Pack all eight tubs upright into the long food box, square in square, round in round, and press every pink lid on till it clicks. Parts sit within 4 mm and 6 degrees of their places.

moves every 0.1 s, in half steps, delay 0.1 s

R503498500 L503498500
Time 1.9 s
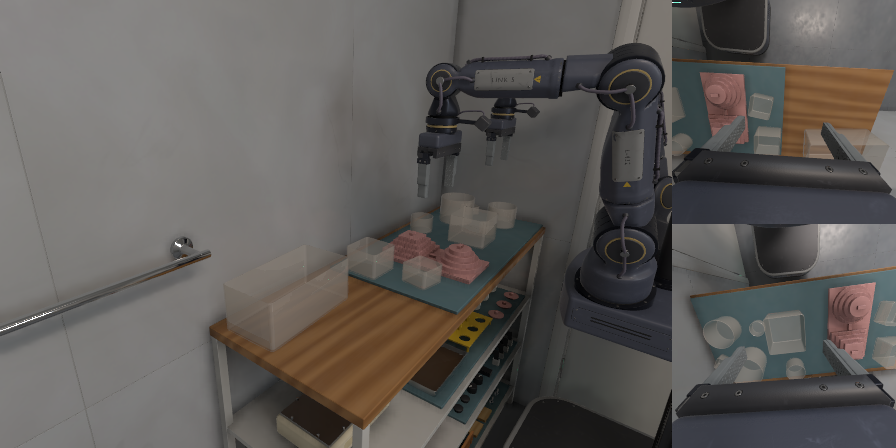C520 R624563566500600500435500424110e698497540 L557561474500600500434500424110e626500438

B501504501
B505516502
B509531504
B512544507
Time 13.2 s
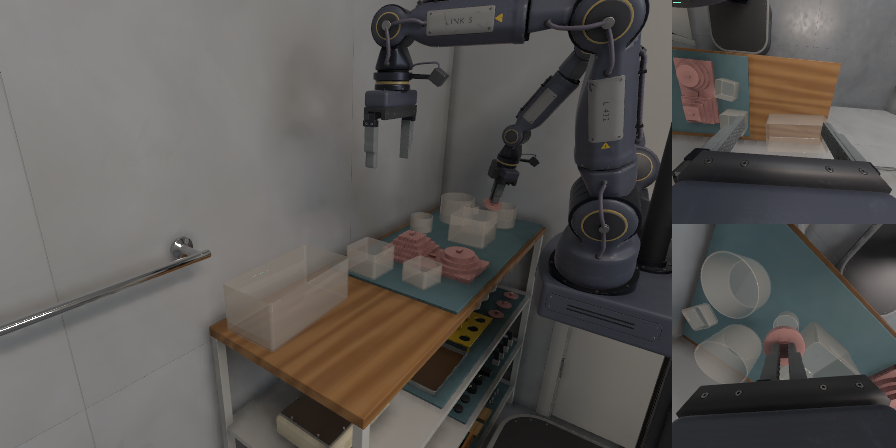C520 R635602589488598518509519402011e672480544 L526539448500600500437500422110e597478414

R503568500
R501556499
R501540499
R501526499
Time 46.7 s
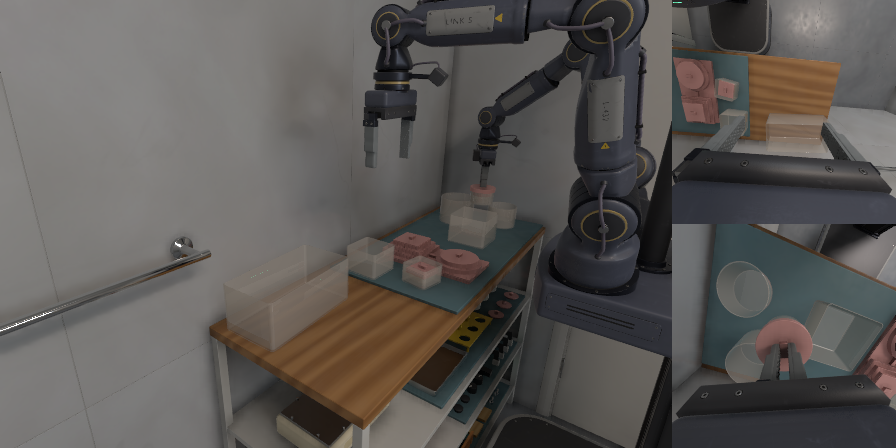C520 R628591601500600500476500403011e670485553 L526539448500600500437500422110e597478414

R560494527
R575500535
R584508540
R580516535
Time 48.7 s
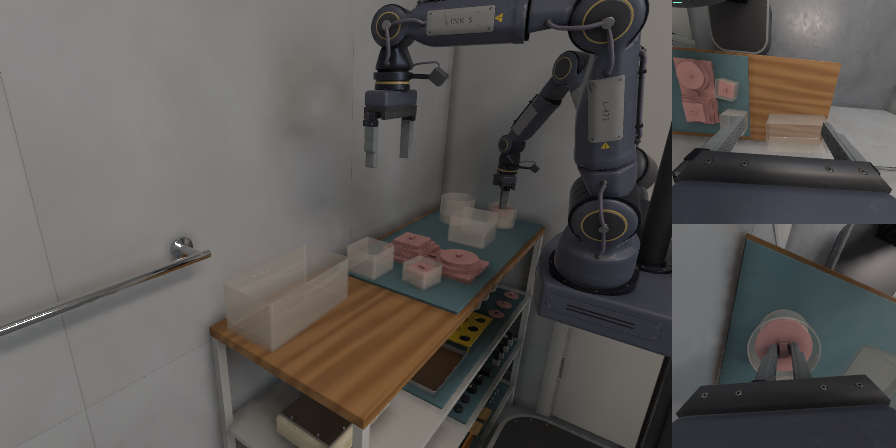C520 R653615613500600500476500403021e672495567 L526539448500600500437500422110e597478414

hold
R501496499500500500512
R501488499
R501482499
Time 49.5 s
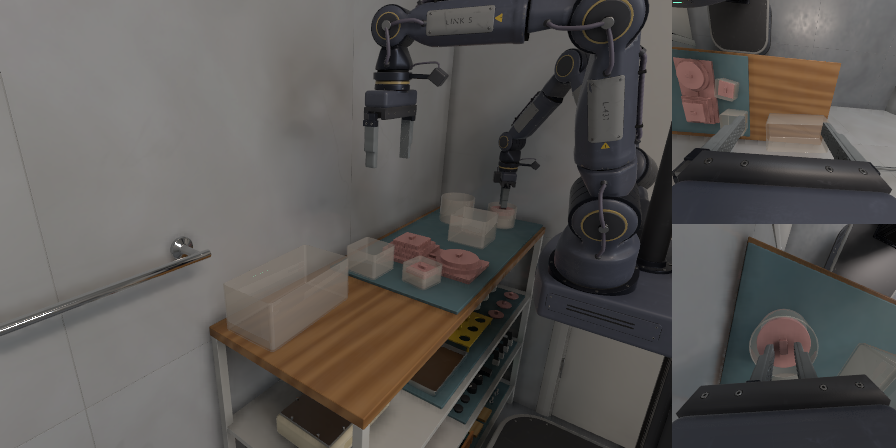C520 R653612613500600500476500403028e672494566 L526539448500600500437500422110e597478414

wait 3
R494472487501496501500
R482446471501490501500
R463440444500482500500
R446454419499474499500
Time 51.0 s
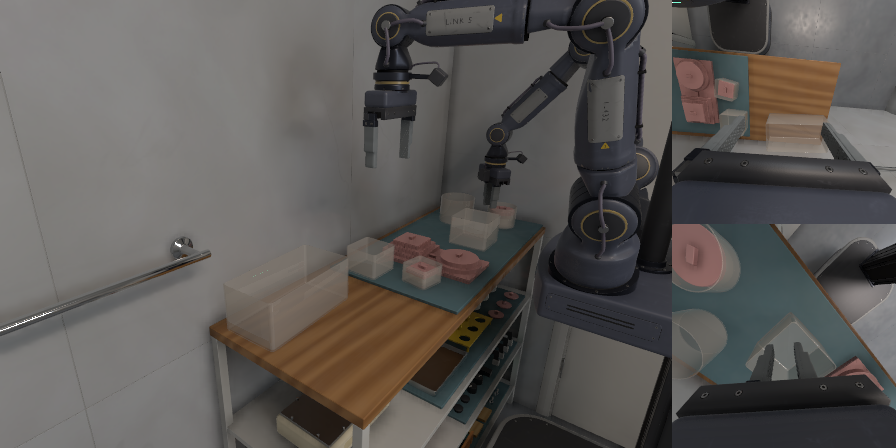C520 R625601572500600500525500403028e669482547 L526539448500600500437500422110e597478414

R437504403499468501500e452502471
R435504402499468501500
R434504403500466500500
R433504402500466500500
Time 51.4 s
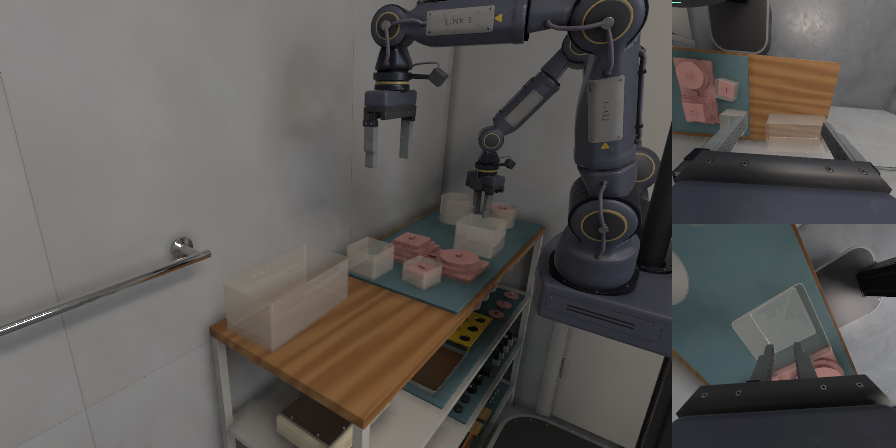C520 R611602552500600500547500412028e659482541 L526539448500600500437500422110e597478414

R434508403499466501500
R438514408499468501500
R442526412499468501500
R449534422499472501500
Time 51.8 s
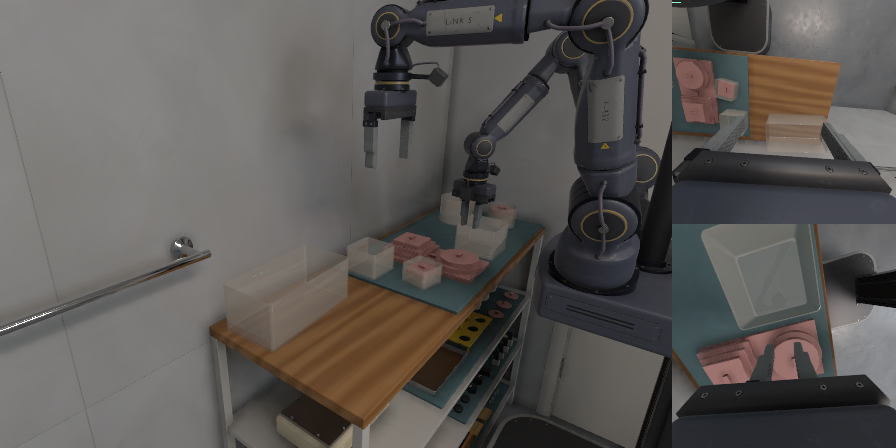C520 R596604532500600500568500426028e647486534 L526539447500600500437500422110e597478414

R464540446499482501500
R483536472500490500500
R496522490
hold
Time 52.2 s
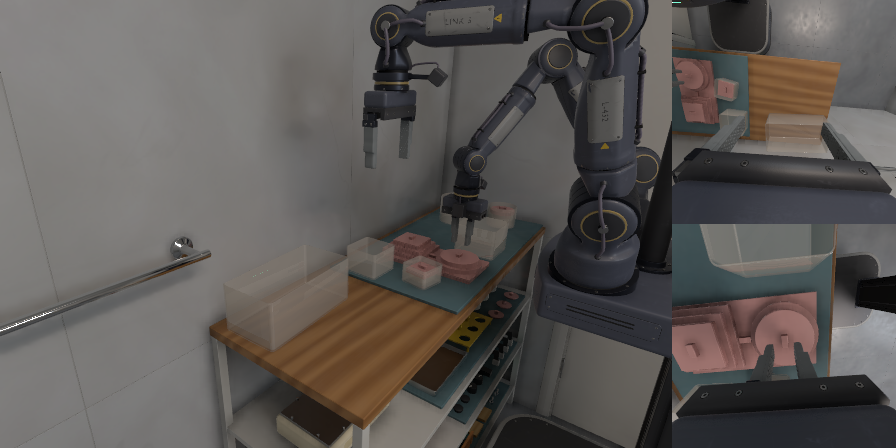C520 R588612520501600500578500437028e636492530 L526539447500600500437500422110e597478414

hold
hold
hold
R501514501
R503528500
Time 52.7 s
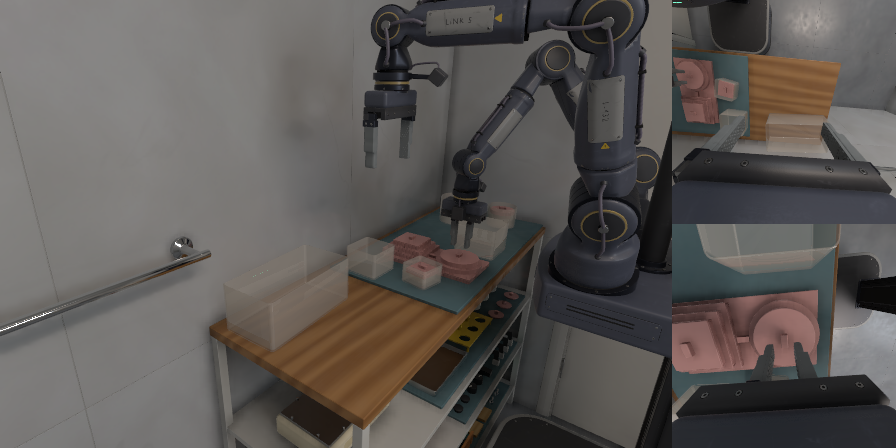C520 R588613519501600500578500437028e635492529 L526539447500600500437500422110e597478414

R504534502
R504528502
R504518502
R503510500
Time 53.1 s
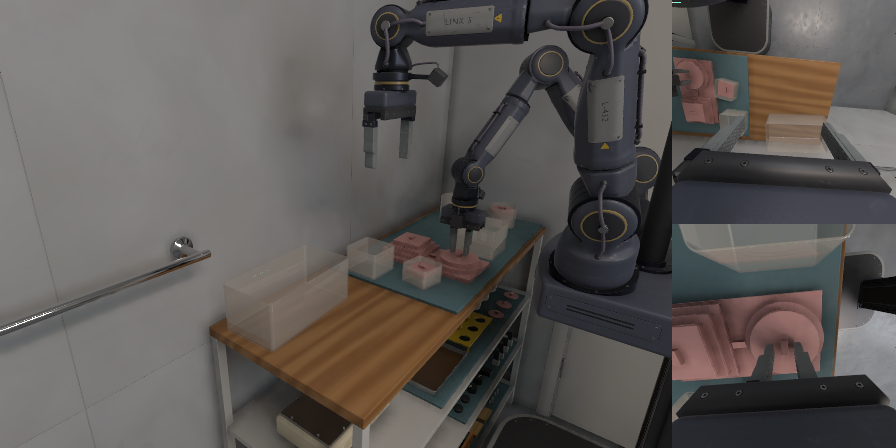C520 R588619519501600500578500437028e631496529 L526539447500600500437500422110e597478414

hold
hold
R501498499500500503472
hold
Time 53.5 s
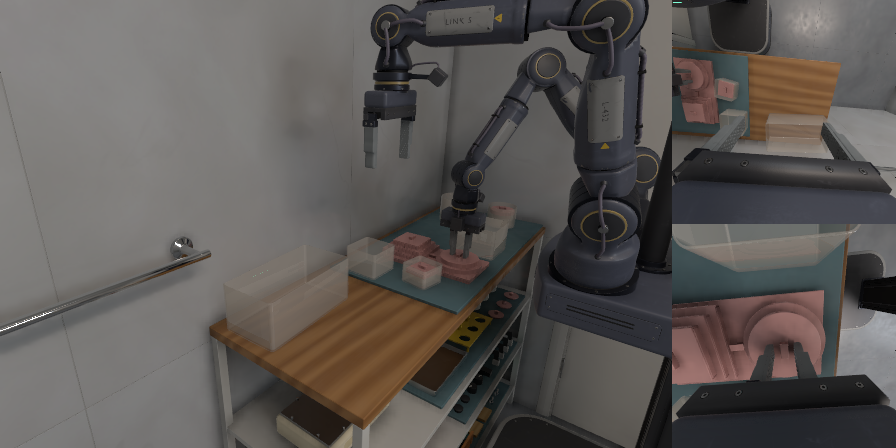C520 R588620520501600500578500437028e630496529 L526539447500600500437500422110e597478414

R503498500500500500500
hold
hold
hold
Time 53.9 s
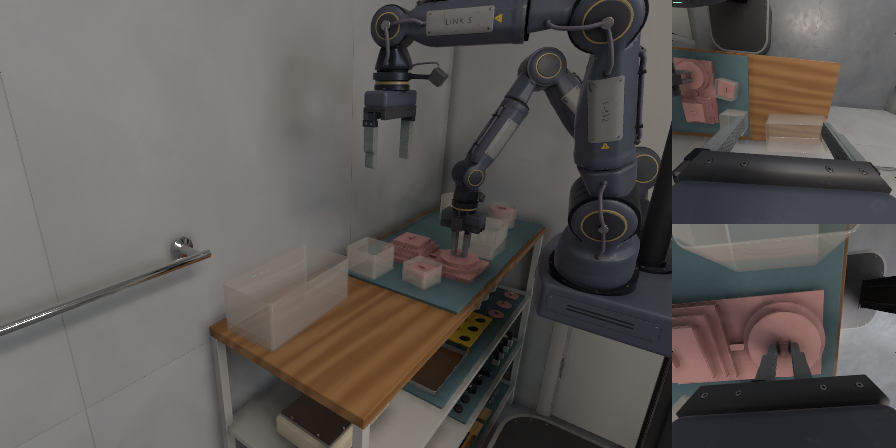C520 R588620519500600500578500437012e630496529 L526539447500600500437500422110e597478414

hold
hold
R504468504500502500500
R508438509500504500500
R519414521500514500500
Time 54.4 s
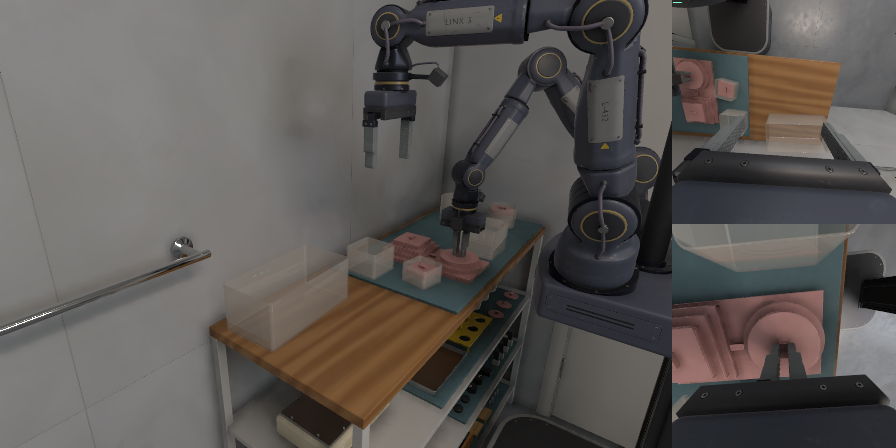C520 R588619520500600500577500437011e632495529 L526539447500600500437500422110e597478414

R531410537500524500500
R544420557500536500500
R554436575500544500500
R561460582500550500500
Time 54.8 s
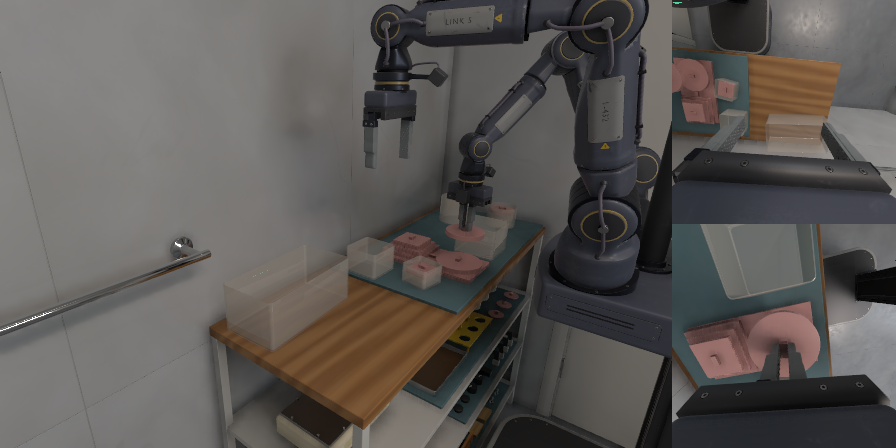C520 R594601527500600500566500425011e647485533 L526539447500600500437500422110e597478414

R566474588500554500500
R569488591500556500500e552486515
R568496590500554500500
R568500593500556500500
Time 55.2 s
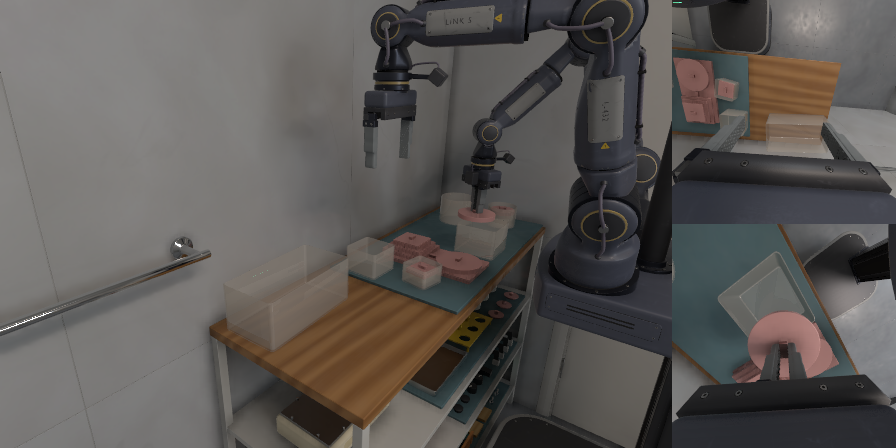C520 R606595545499600500534500406011e661480537 L526539448500600500437500422110e597478414

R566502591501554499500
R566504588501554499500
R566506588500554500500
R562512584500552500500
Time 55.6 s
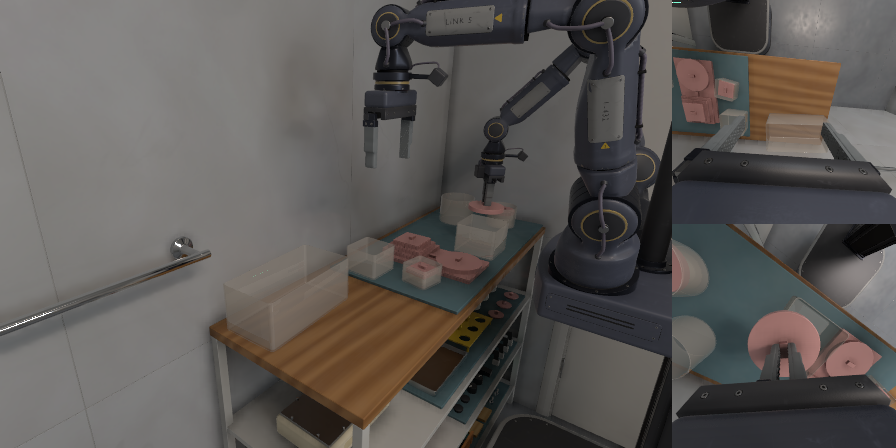C520 R620596564500600500494500400011e669479541 L526539448500600500437500422110e597478414

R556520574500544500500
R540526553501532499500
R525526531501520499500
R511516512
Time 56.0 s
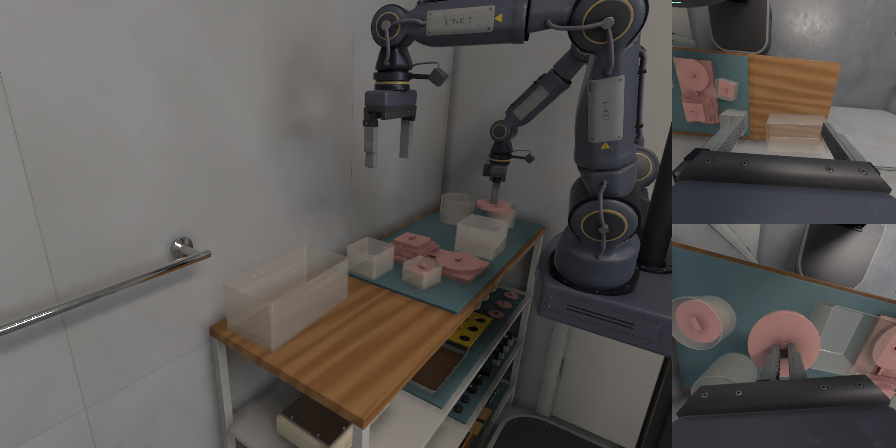C520 R631600579500600500463500407011e670481546 L526539448500600500437500422110e597478414

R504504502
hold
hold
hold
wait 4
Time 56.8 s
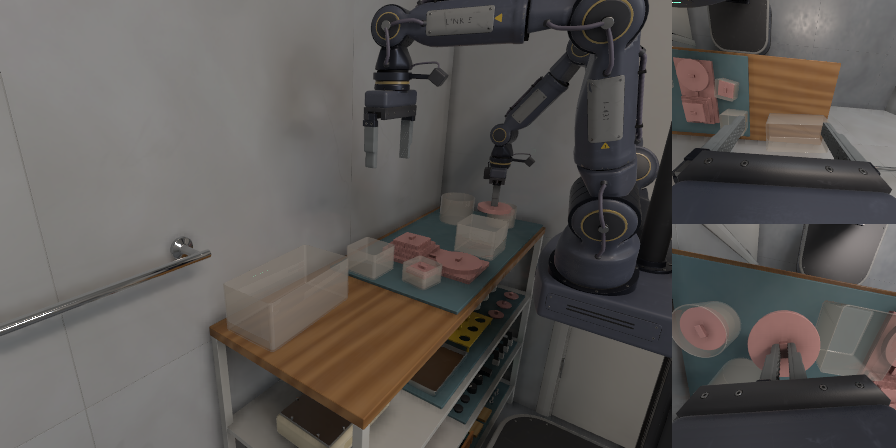C520 R633602581500600500460500408011e669482547 L526539448500600500437500422110e597478414

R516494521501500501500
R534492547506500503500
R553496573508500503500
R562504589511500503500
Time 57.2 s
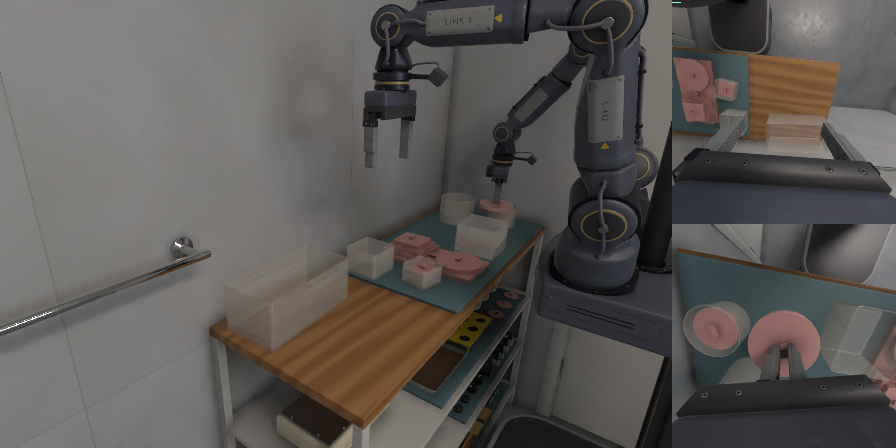C520 R637601587499600502460502408011e671482548 L526539448500600500437500422110e597478414

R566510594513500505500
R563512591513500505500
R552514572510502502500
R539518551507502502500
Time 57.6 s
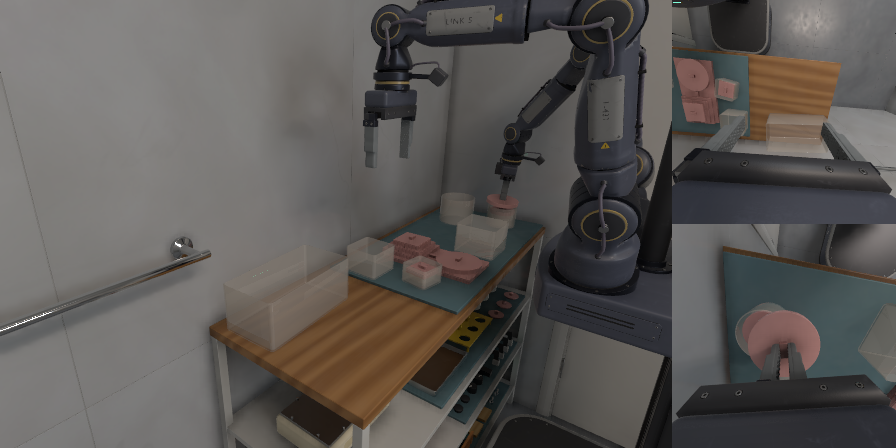C520 R650603606496599510460508409011e676485554 L526539448500600500437500422110e597478414

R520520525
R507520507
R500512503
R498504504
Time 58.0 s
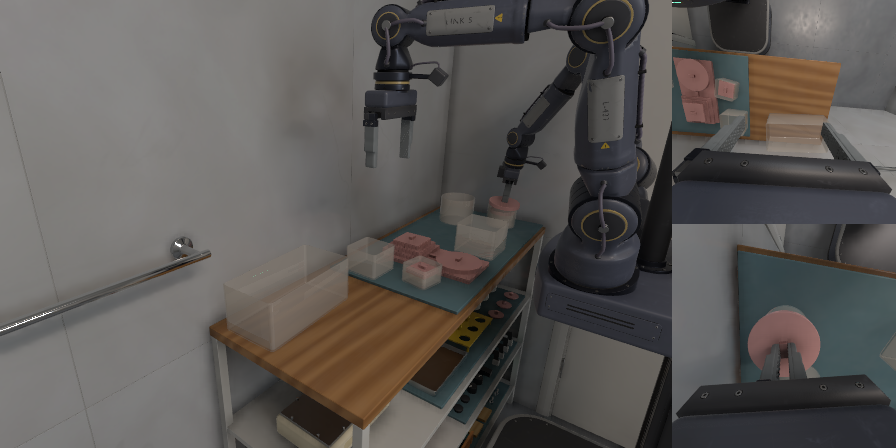C520 R653608611496599512459509409011e676488559 L526539448500600500437500422110e597478414

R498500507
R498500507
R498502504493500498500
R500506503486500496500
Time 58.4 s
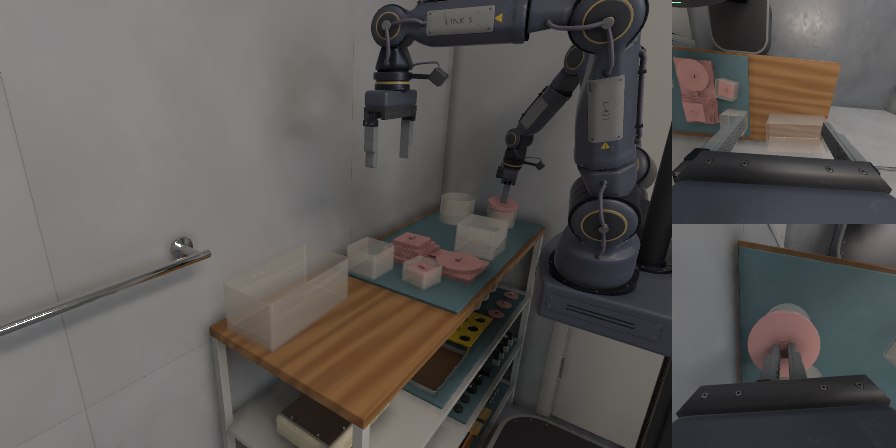C520 R653608613496599512459509409011e676489560 L526539448500600500437500422110e597478414

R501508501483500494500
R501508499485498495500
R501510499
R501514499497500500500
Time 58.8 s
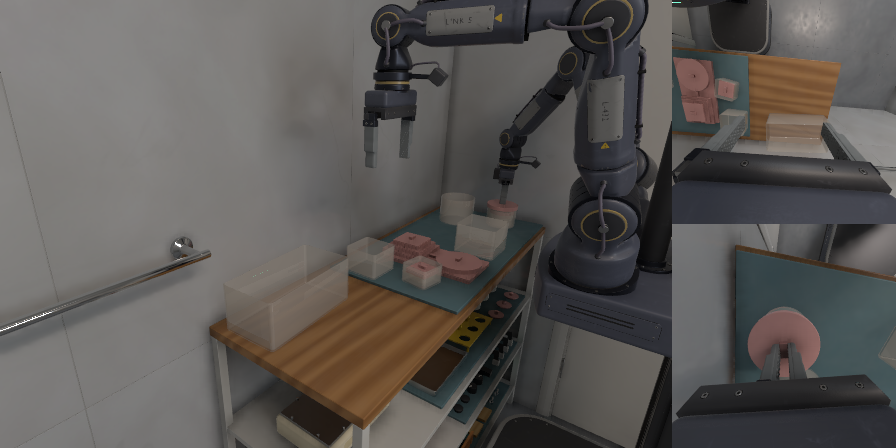C520 R653610613499600501460500408011e674492564 L526539448500600500437500422110e597478414

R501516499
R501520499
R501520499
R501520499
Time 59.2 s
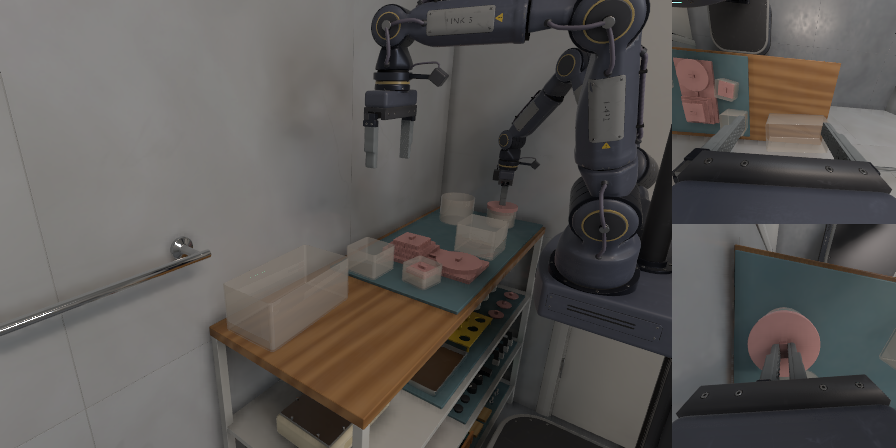C520 R653611613500600500460500408011e673493566 L526539447500600500437500422110e597478414

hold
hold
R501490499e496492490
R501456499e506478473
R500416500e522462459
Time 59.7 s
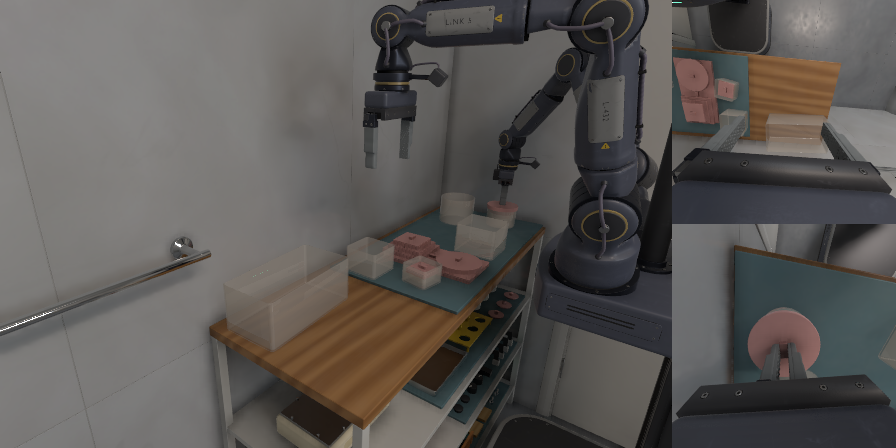C520 R653609613499600500460500408011e672493565 L526539448500600500437500422110e597478414

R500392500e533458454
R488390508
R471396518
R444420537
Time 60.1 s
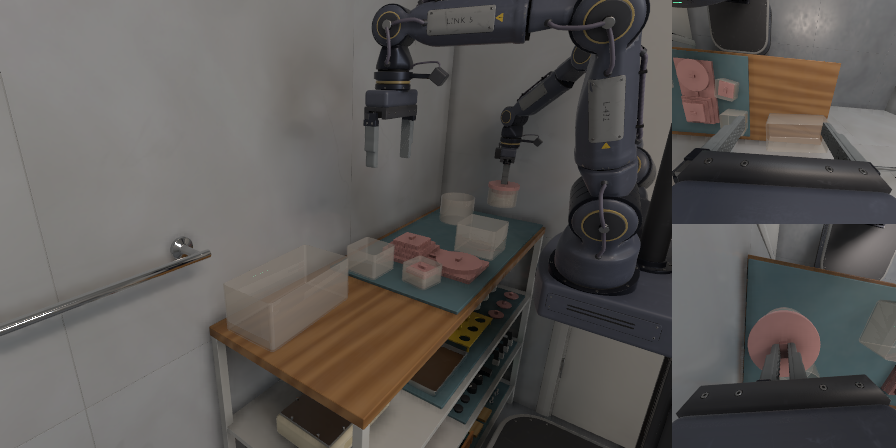C520 R651588614499600500460500409011e678486556 L526539448500600500437500422110e597478414

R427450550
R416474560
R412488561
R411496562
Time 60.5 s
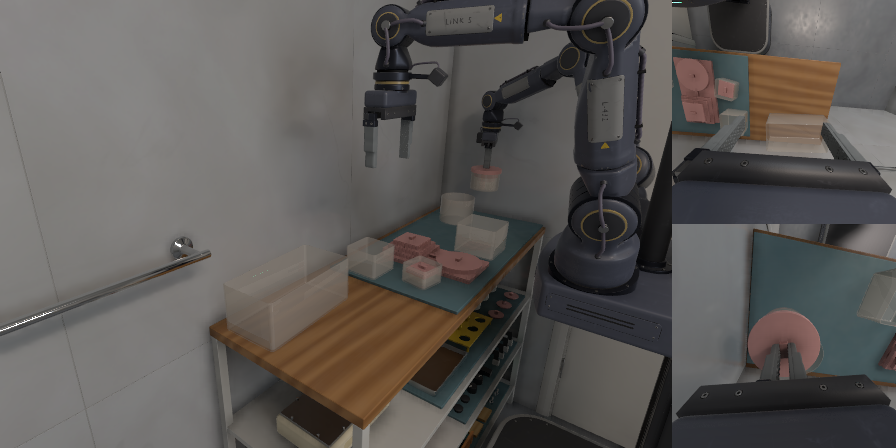C520 R635579625500600500460500409011e671489560 L526539448500600500437500422110e597478414

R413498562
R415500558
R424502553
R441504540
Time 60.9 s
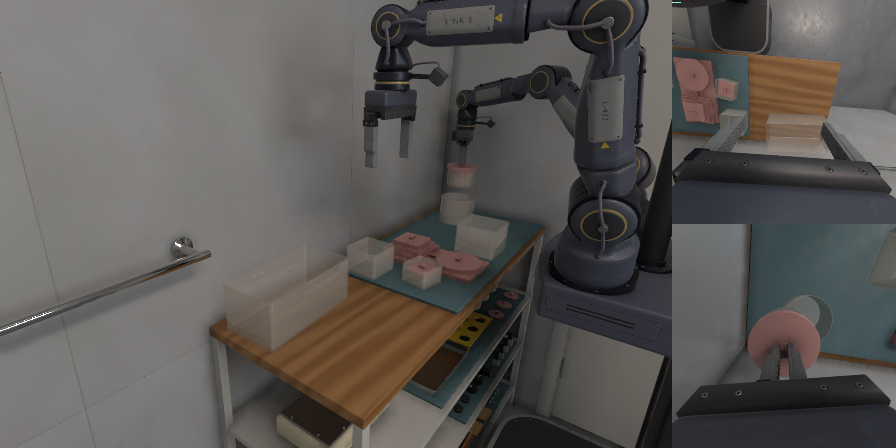C520 R617579638500600499460499409011e657504570 L526539448500600500437500422110e597478414

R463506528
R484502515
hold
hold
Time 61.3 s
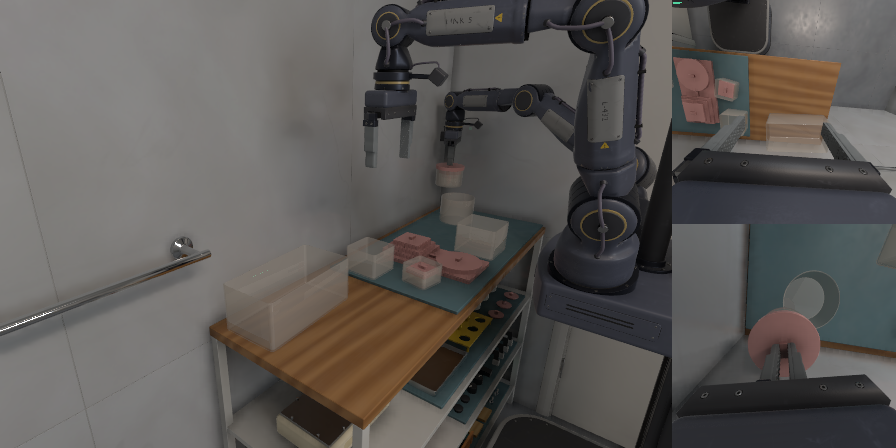C520 R610581644499600500460500409011e650517576 L526539448500600500437500422110e597478414

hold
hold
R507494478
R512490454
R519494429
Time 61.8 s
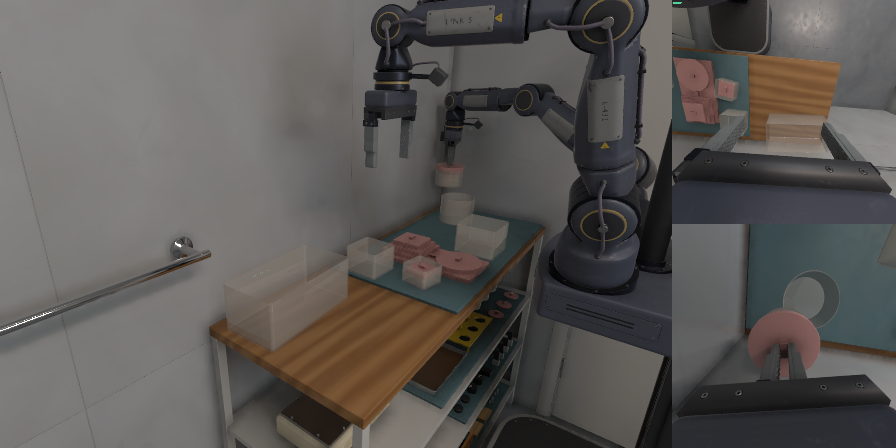C520 R610581642499600500460500409011e650515575 L526539448500600500437500422110e597478414

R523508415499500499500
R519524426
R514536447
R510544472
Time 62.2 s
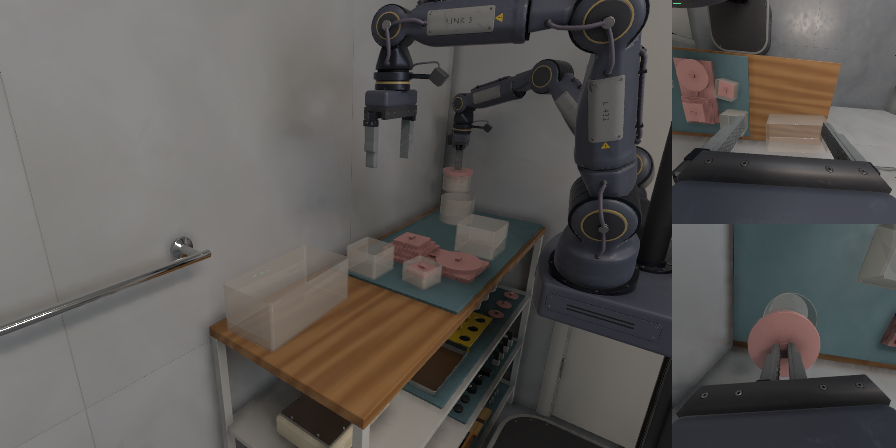C520 R614582627500600500460500409011e655500565 L526539447500600500437500422110e597478414

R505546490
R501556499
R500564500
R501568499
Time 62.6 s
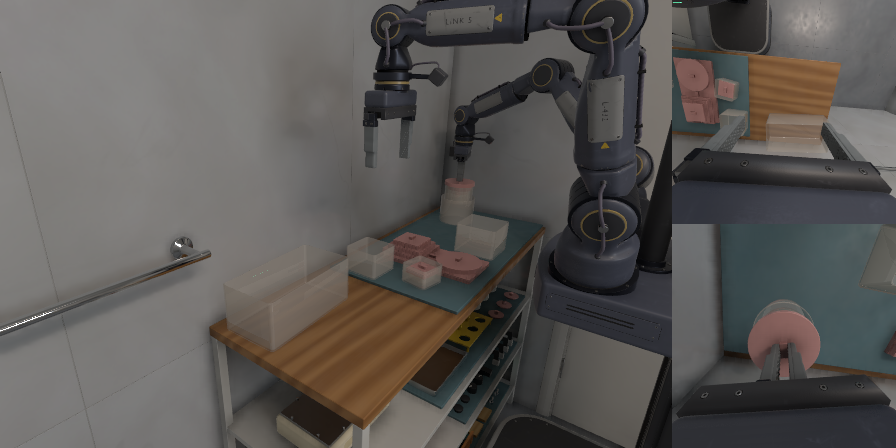C520 R614593624500600500460500409011e655501566 L526539448500600500437500422110e597478414

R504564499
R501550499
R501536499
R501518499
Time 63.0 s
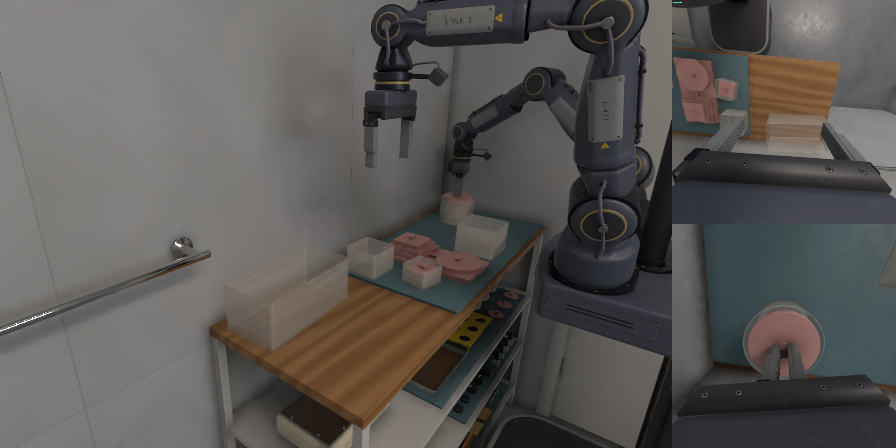C520 R614607624500600499460499409011e652506569 L526539448500600500437500422110e597478414

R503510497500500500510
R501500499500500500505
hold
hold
